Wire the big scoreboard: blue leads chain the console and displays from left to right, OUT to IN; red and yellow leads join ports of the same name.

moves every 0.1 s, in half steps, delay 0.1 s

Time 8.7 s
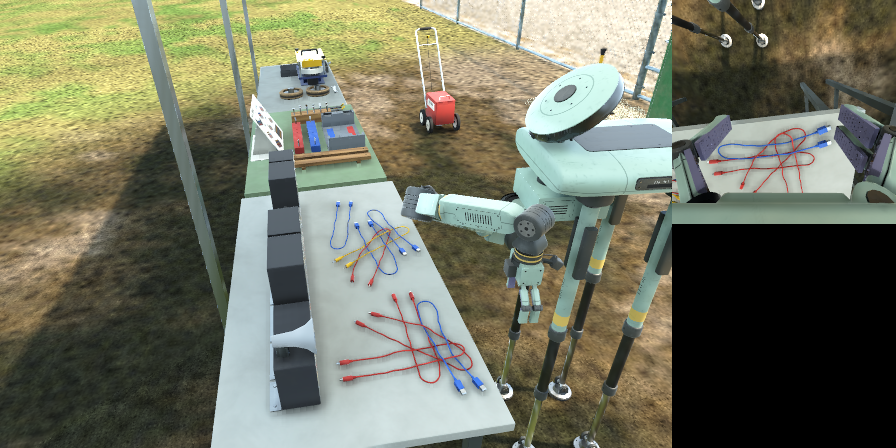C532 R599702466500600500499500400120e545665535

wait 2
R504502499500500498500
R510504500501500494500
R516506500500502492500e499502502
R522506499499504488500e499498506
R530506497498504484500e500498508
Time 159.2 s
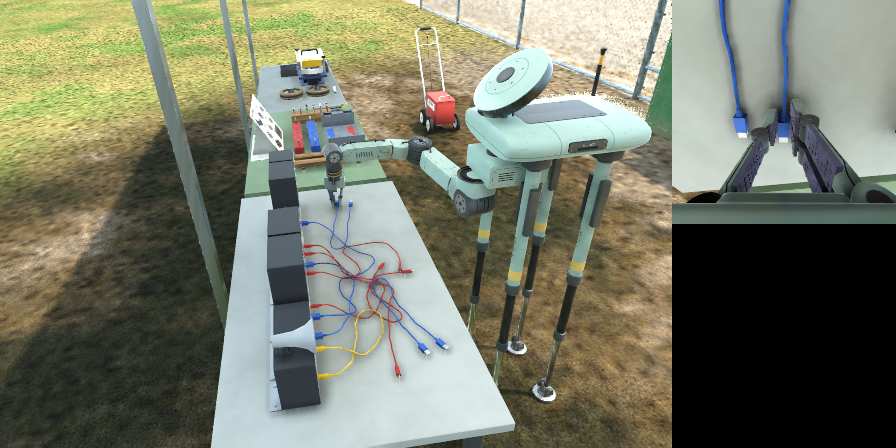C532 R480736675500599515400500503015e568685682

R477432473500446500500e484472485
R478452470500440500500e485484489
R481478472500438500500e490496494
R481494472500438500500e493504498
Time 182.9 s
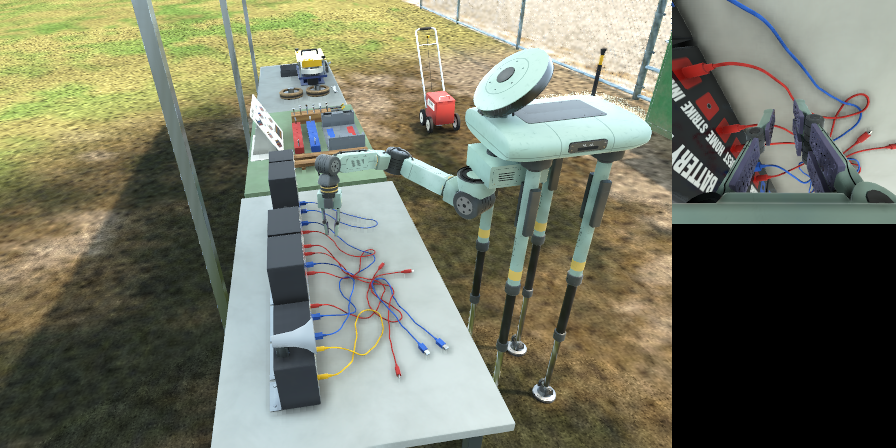C532 R477722597499599484600501496023e542688664

R530504472500440498500e494490491
R531502474500440498500e496478491
R532502472500440500500e491488488
R530502472500442500500e493486489
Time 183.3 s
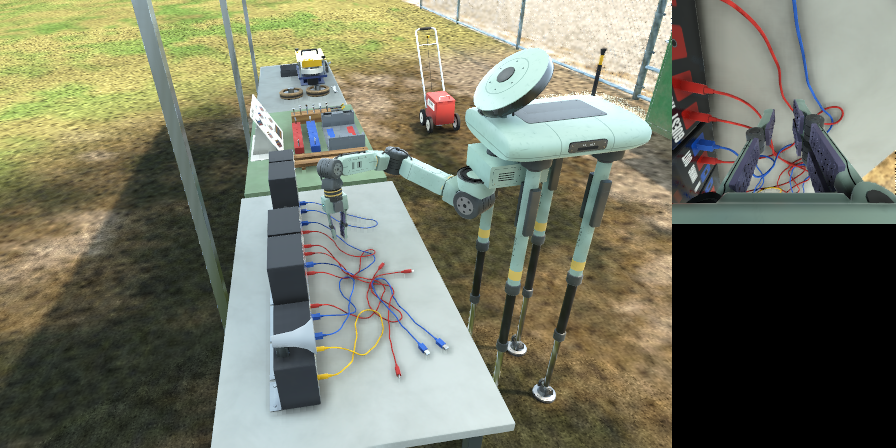C532 R483723592506599484594500534023e541687662

R533502474500440500500e495476487
R533502474500440500500e493484487
R532502472500442500500e492482485
R532502470500440500500e492478483
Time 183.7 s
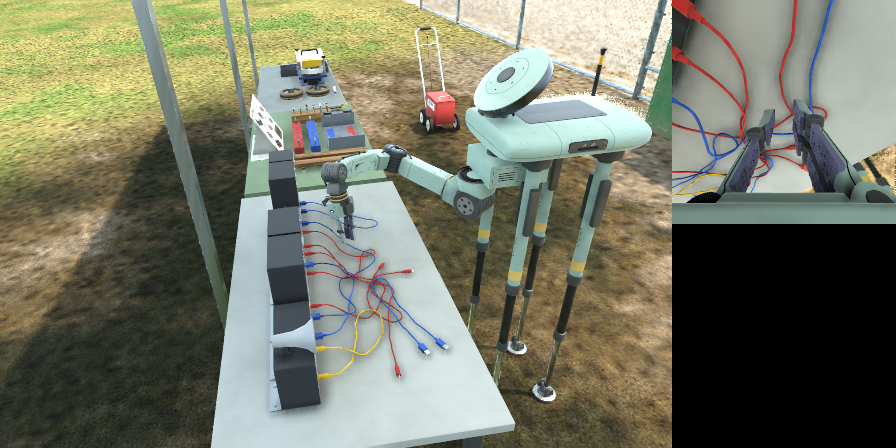C532 R490723585512599489566500575023e539684660

R534502471500440500500e487488481
R536502471500440500500e488496484
R534502469500442500500e491480482
R534502469500442500500e491478480
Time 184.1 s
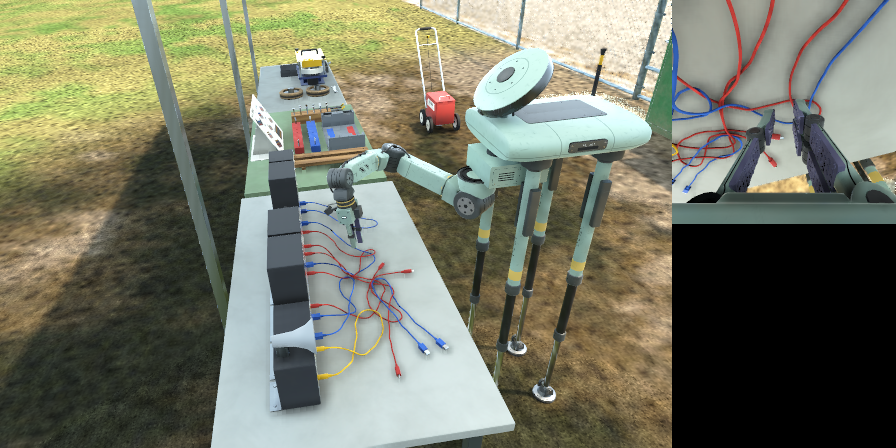C532 R497724579515599495533500594023e537681656

R534504471500442500500e487494481
R531506474500446500500e483508481
R529506474500446500500e485502479
R529506474500448500500e493480481
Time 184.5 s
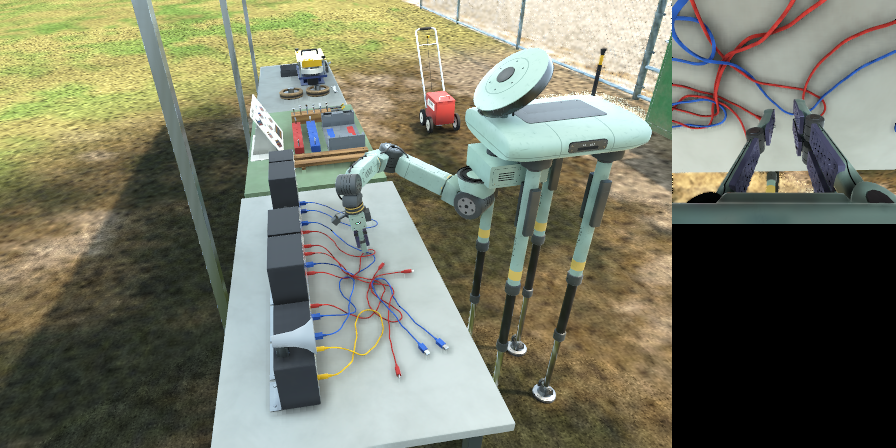C532 R505725573515599502487500599023e534679652

R527508477500450500500e496478483
R523508478500452500500e490496484
R522512480500454500500e486510483
R520512481500456500500e486514485
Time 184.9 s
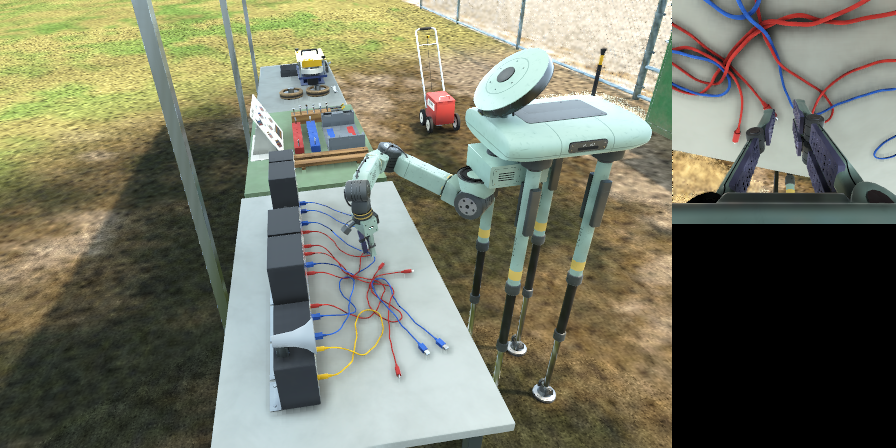C532 R510726568513599508451500587023e533676648

R520514483500458500500e487514487
R517514486500460500500e487516487
R517516486500460498500e489512488
R514516488500464498500
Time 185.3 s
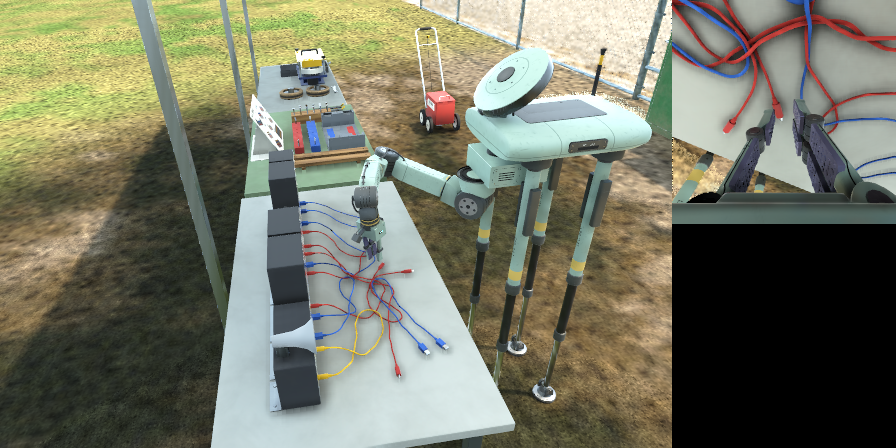C532 R514729564510599511427500568023e530679645

R510514491498470500500
R508512492498478500500
R503506495500488500500
hold
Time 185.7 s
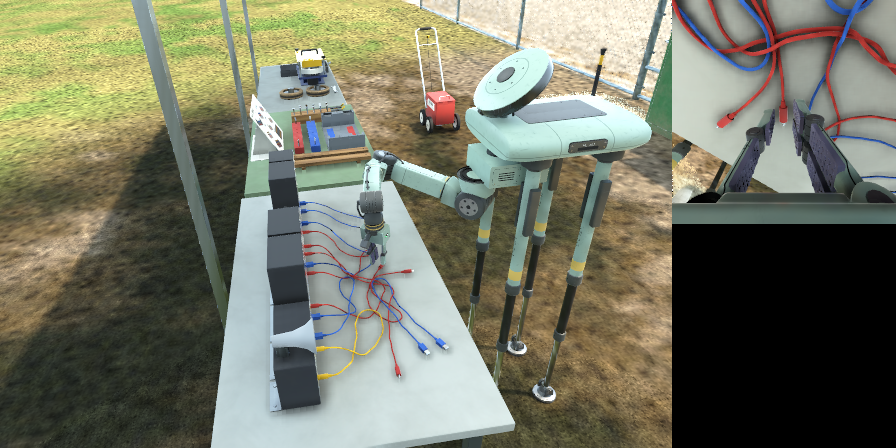C532 R516732562508599512415500552023e528682643

hold
hold
R502518500
R502536500
R502540500e499514504
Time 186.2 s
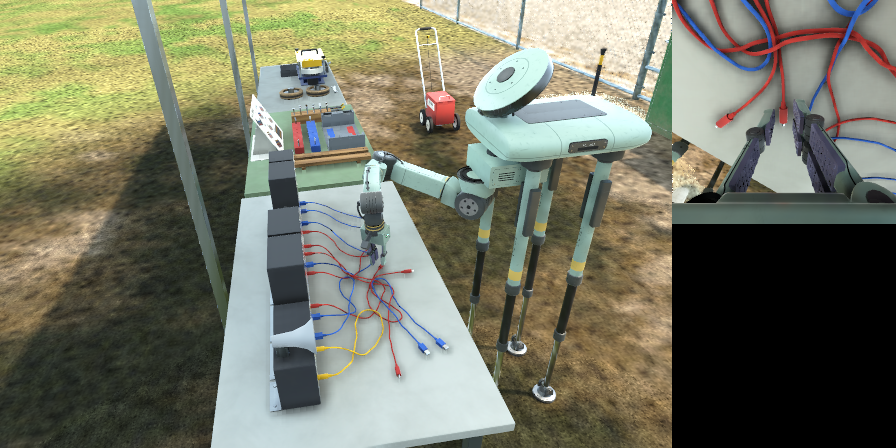C532 R516732562508599513414500552023e527683643

R500530500
R500516500
hold
R500504500500500500477
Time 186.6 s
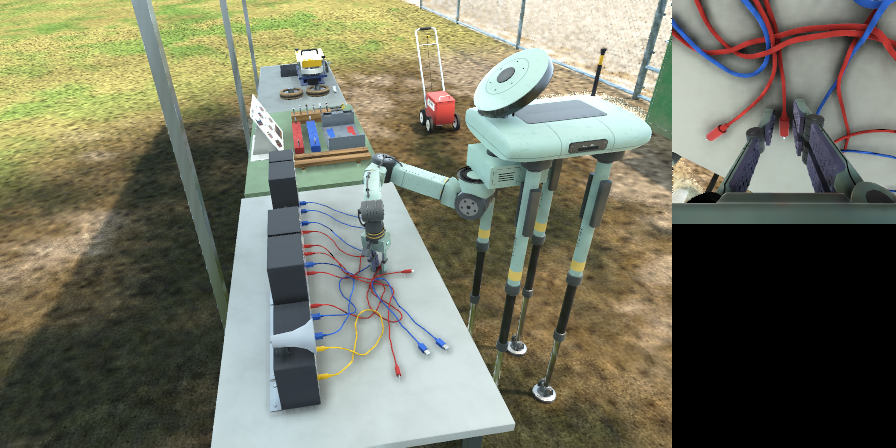C532 R517739562508599513414500552023e527685643

hold
hold
hold
hold
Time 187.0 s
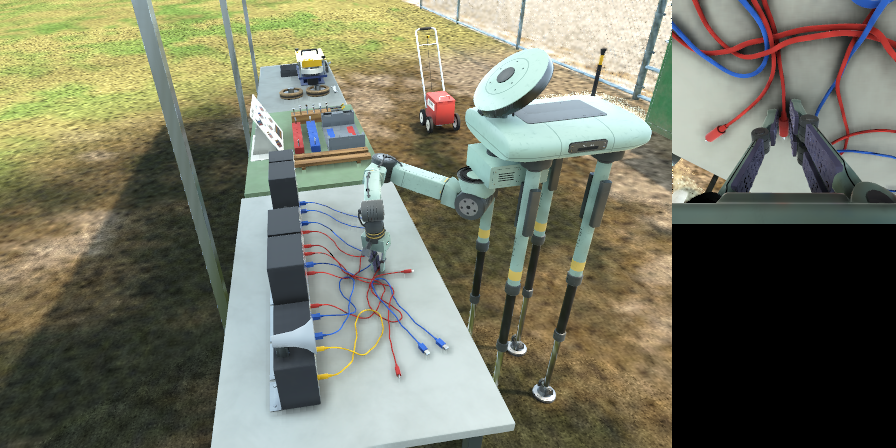C532 R516740562507599513415500552012e527685643

hold
hold
hold
hold
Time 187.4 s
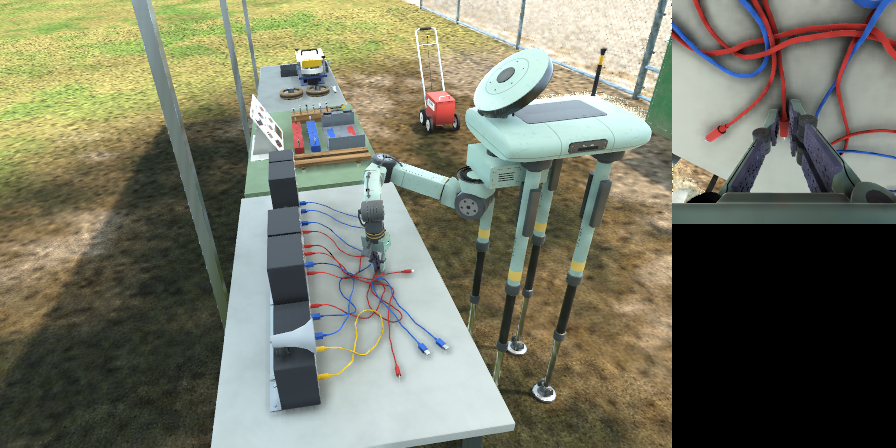C532 R516740562507599513414500552012e527685643

hold
R500482502500508500500
R501460504500518500500
R502434508500532500500
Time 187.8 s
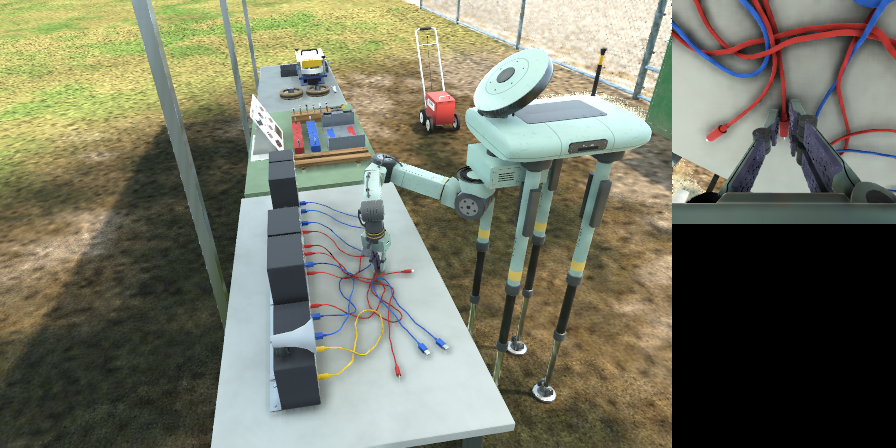C532 R517739562508599513415500553011e527685643

R505424513500544498500e519454512
R507428519500554498500e528448520
R508444525500560500500e533454525
R510462526502560500500e534466531
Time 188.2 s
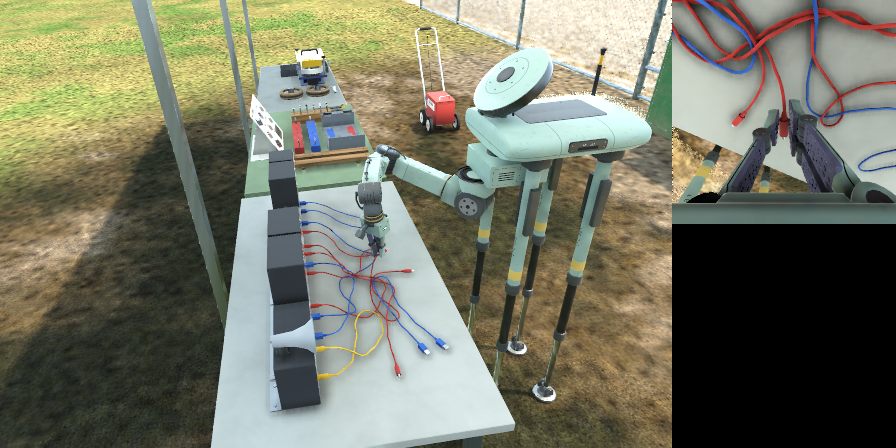C532 R518724565511599509435500576011e531676646

R511474528501560498500e535474533
R509482529500560498500e537478534
R507486527500560500500e537480534
R502488526500560500500e539478532
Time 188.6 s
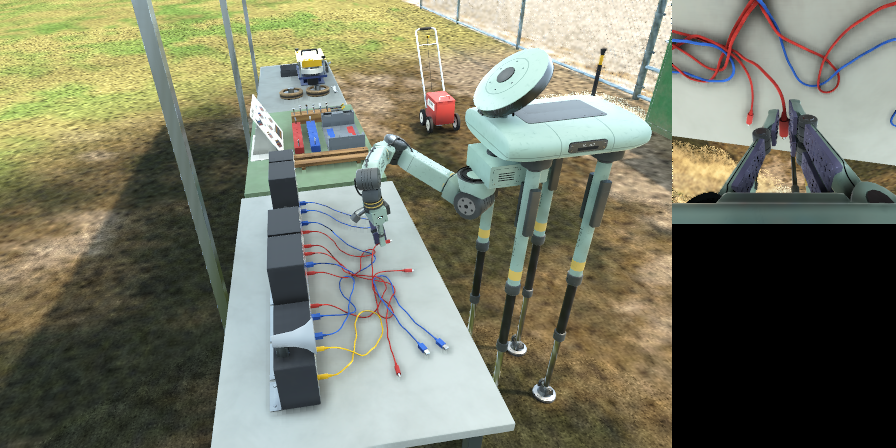C532 R519718570515599505469500595011e539670653

R500488525500560500500e540478529
R496488526500560498500e529496528
R494490524500560498500e521512528
R491490521502560500500
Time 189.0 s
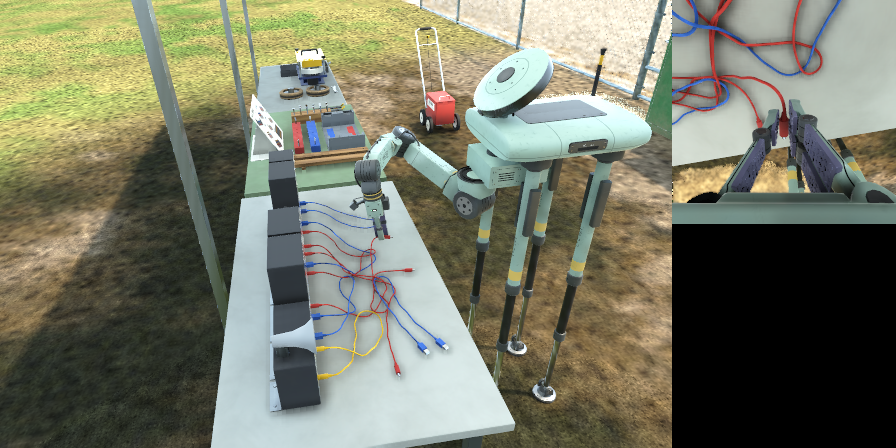C532 R520715576515599497519500598011e547667660

R489490521502560500500e522504522
R486490520500562500500e518512522
R484492520500560500500e524504521
R482490519500560500500e521504518
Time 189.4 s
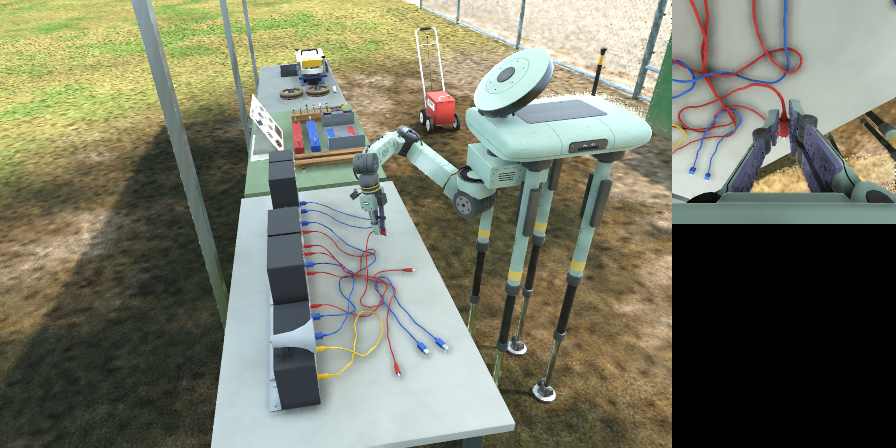C532 R517713581513599490559500580011e551669665

R482490519500560500500e516508517
R478494520500562500500
R476496518500560500500e515502513
R472496519500560500500e511508512
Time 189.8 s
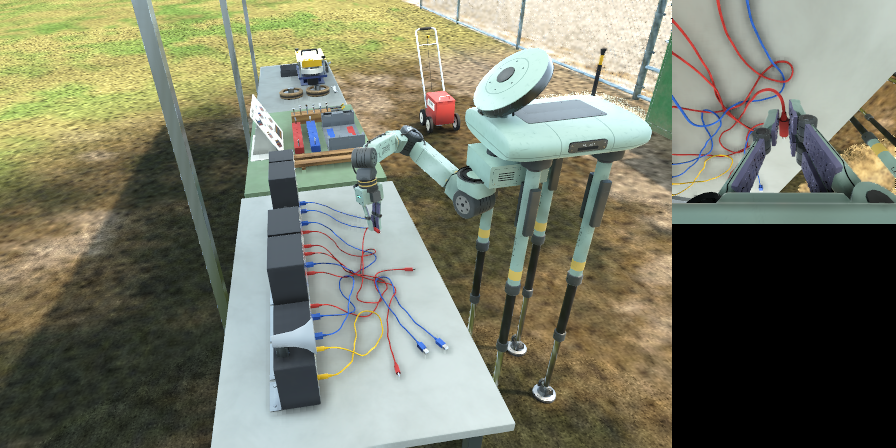C532 R513711585508599486588500547011e555669669

R470498520500560500500e515500511
R468498520500562500500e518490508
R466500521500562502500e506506507
R463504519500560500500
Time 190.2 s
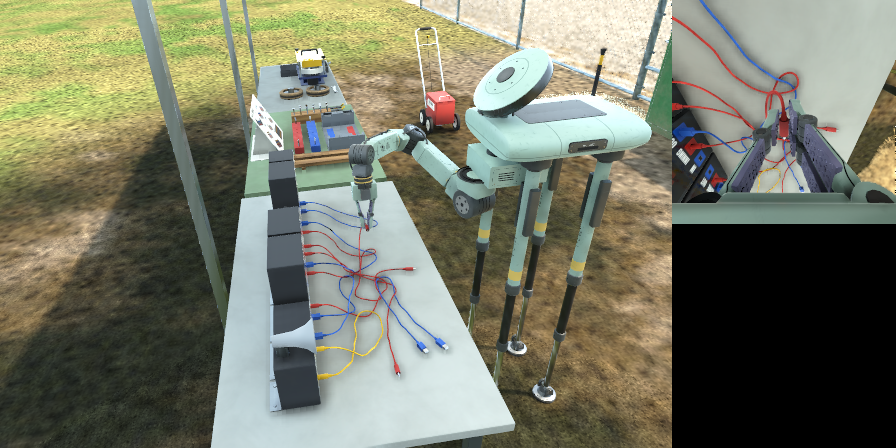C532 R508711588502599484600500509011e558669671

R459506518500560500500
R455506519500560502500e494508499
R453508520500560502500e490514500
R449514520498562500500e491506496
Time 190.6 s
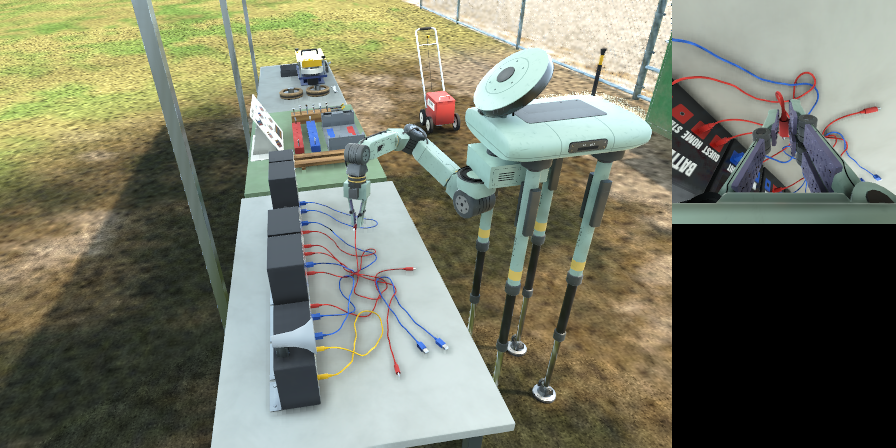C532 R499711593493599485592500460011e558670671

R449514520500560500500e486508493
R447516521500560502500e482512492
R444522522500560502500e485500489
R437528521500560502500e482494484
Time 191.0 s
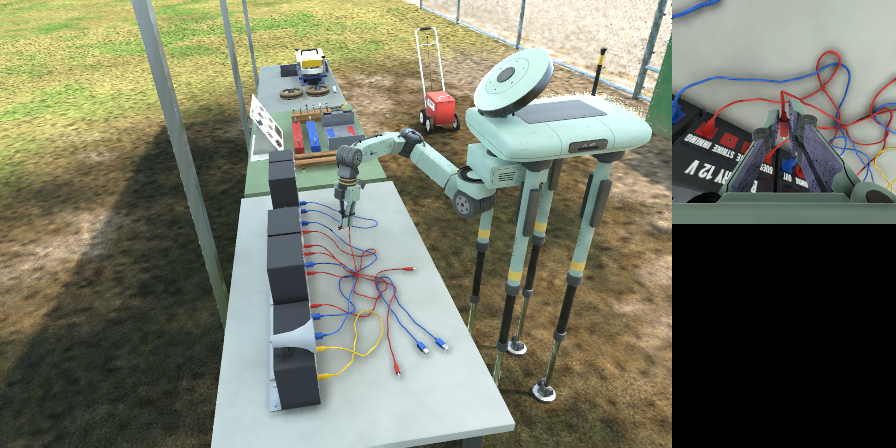C532 R489714597488599488570500428011e555672670

R433536520500556502500e474496477
R429544513500548502500e467504475
R430548509500542502500e462510472
R443542502500530502500e467512475
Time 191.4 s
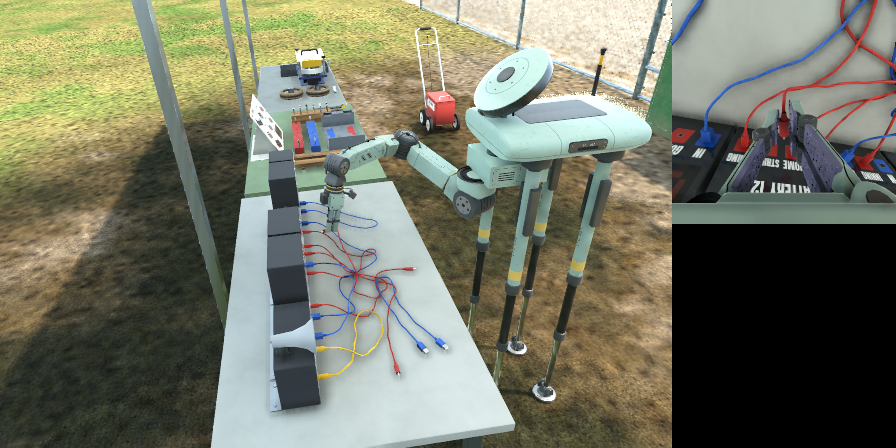C532 R475721601484599494534500406011e549672665

R460532497500520502500e475512481
R481516496e487506491
hold
R500500500
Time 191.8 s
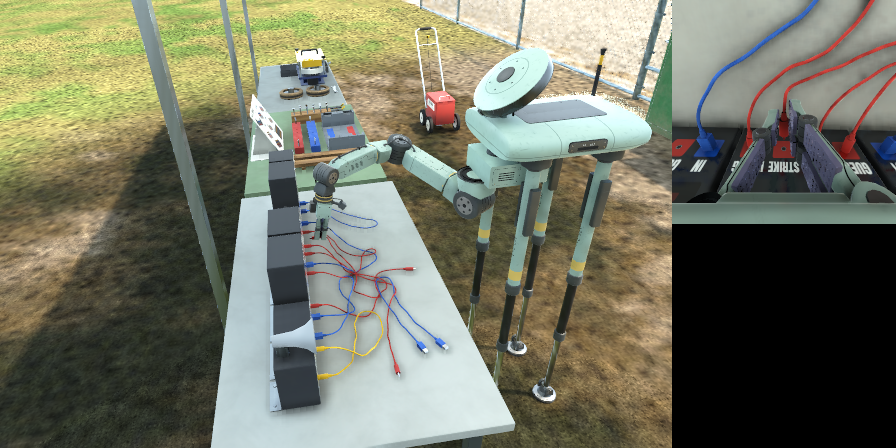C532 R465729601483598498514500401011e544674661

hold
R498500500
R491500498
R483500498
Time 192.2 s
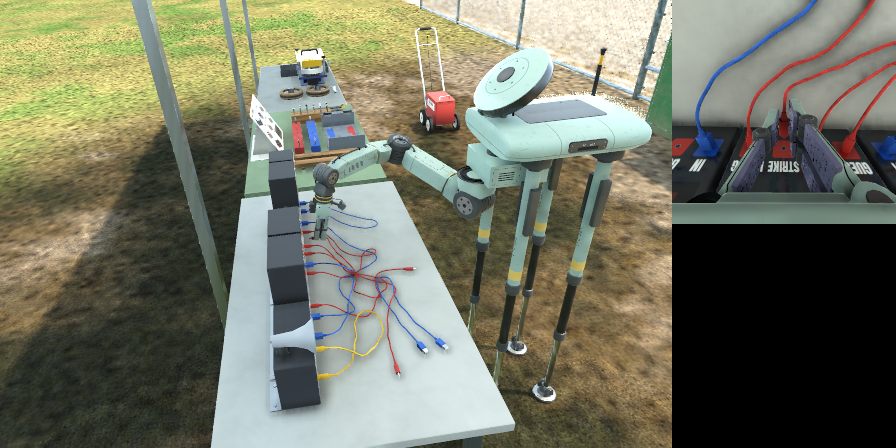C532 R464729601482598498514500401011e544674661

R479500499
R479500499
R481500496
R485500497
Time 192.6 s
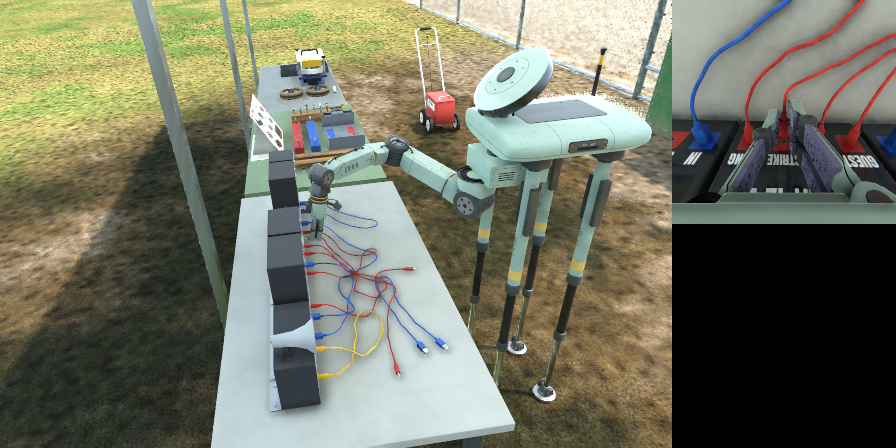C532 R460729601483598498514500401011e541675659

R487500499499500502500
R487498499
R483498498499500504500
R481498496
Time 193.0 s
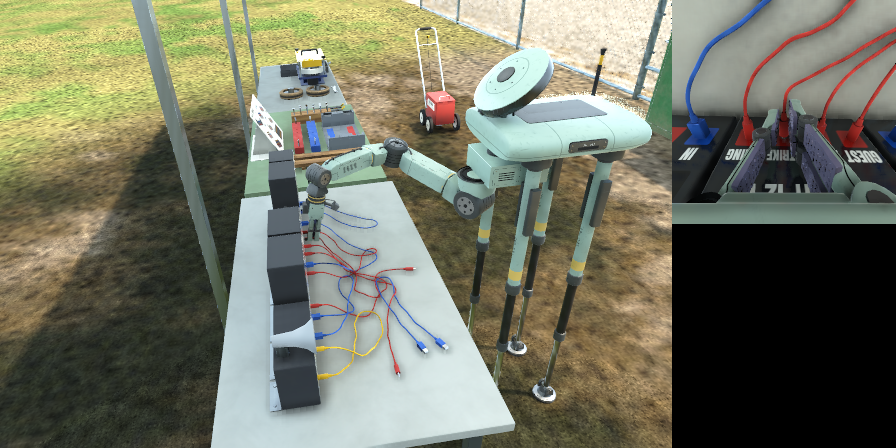C532 R458729601483598497514500401011e540676658

R479498497
R479498497499500506500
R481500498
hold
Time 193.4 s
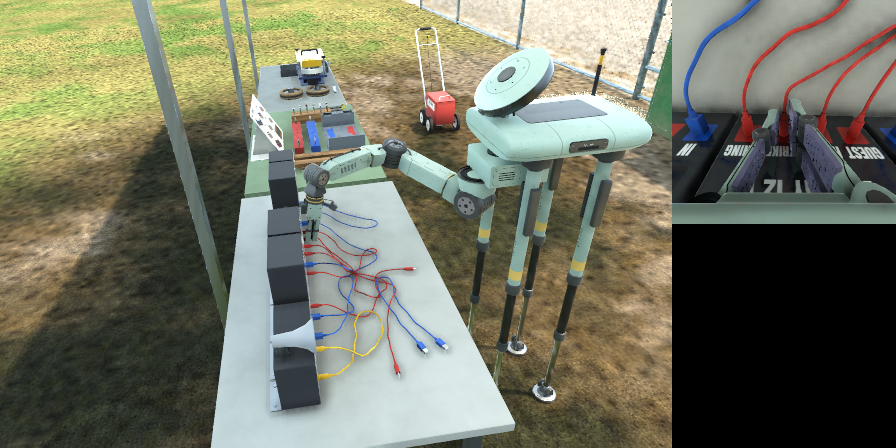C532 R456729600482598498514500401012e538677656

hold
hold
R492500500499500504500e504492501
R500500502500500500511
hold
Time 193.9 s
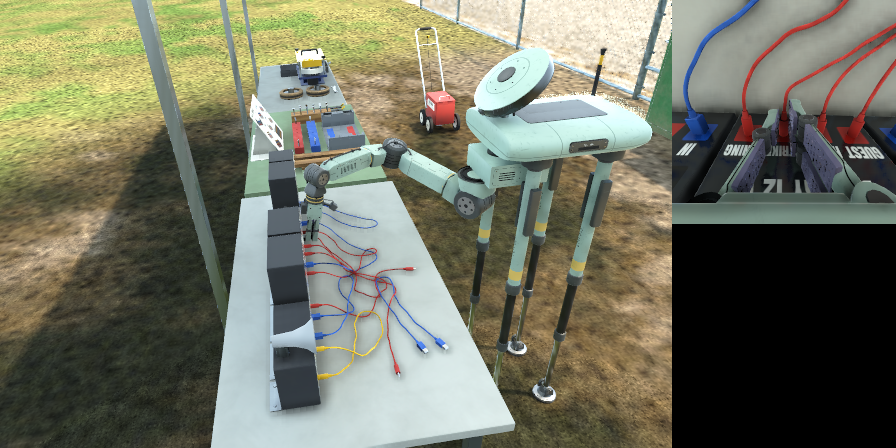C532 R456729600482598497514500401011e539676656

hold
hold
R504498499500498500500
R512486497500492500500
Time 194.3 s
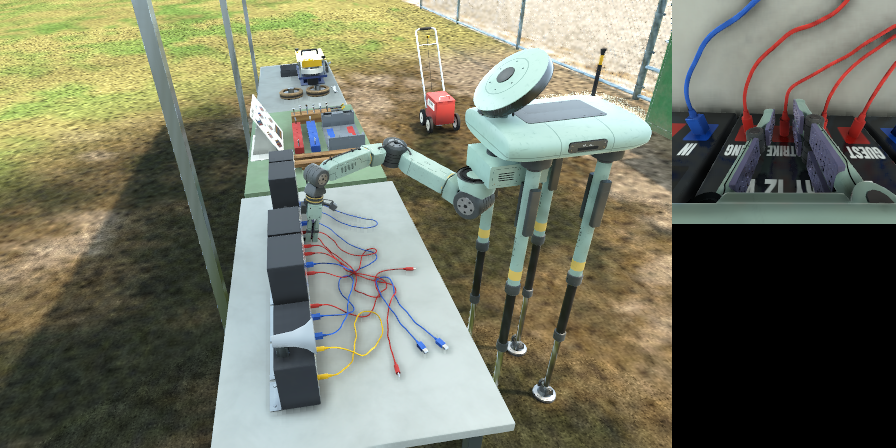C532 R456729601483598498514500401023e539676656

R522472497500482500500
R537466491500466500500
R547474482500452500500e522496522
R554484475500444500500e519500520
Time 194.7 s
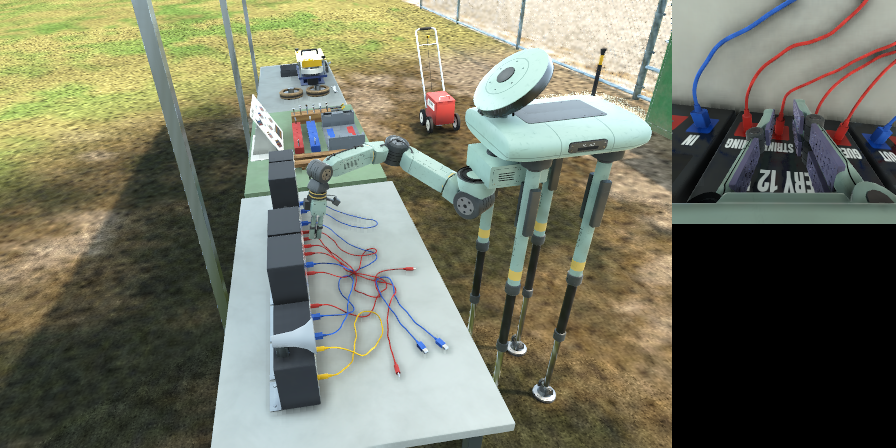C532 R461724600483598495528500404023e541674659

R557490472500438498500e515508519
R559496471500436498500e511514518
R556500470500438498500e508516515
R556504470501440498500
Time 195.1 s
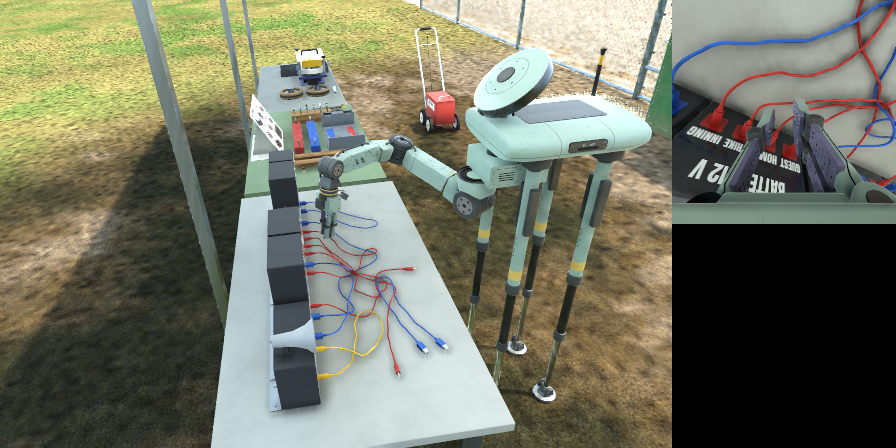C532 R473722594486598489566500425023e545676663

R558504469501438498500
R558504469500438500500
R558504469500438500500e499516504
R558502469500440498500e496512501
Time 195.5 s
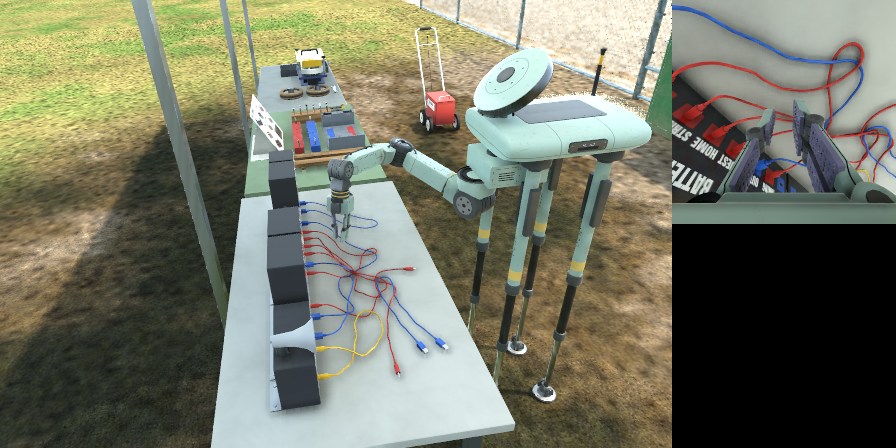C532 R485722587493599485592501462023e546680665

R560502467501440498500e491514496
R562504466501440498500e488516495
R564504466500438500500e488516493
R564504466500438500500e486518491
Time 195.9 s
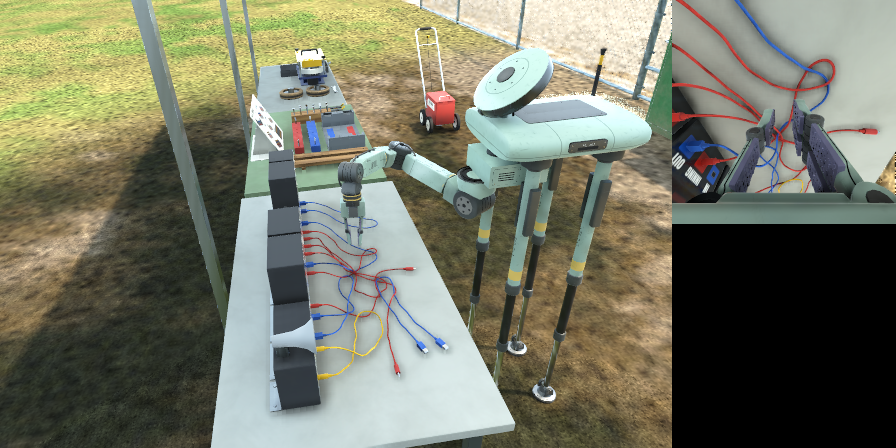C532 R497723581500599484600500500023e544683665

R566504466500438498500e482516486
R566504466501438498500e479512482
R568504465502438500500e476512479
R566504466500440500500e476514479
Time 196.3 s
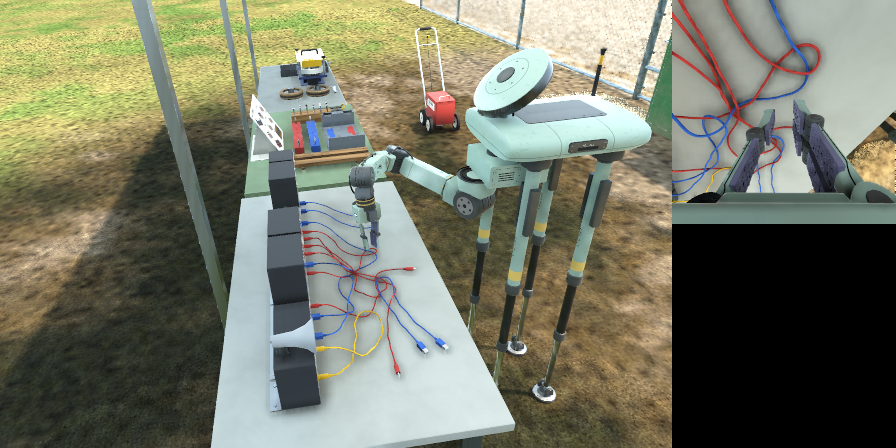C532 R512724573508599486587500550023e541686662

R562506468500442500500e475514475
R558510469500444498500e475512473
R551512473500448498500e482494476
R544516477500452500500e489480480
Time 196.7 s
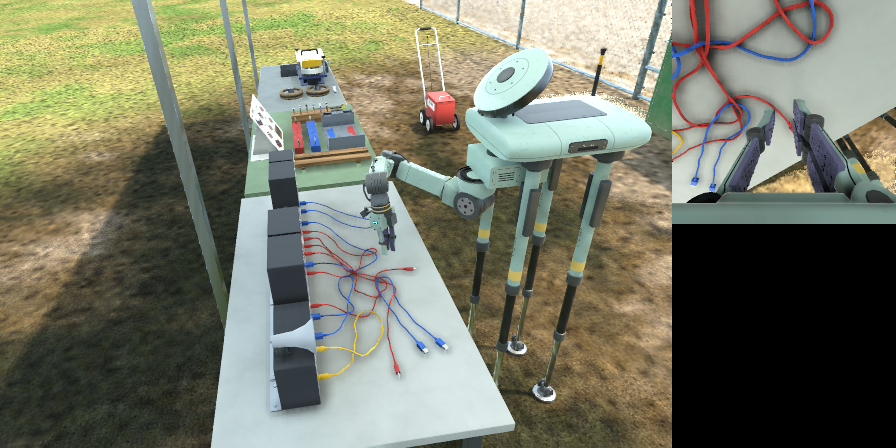C532 R526725566512599491558500582023e536689657

R540518480500454500500e487490479
R535520483500456500500e482508478
R527520485500462500500e480518478
R522520489500468500500e483518481
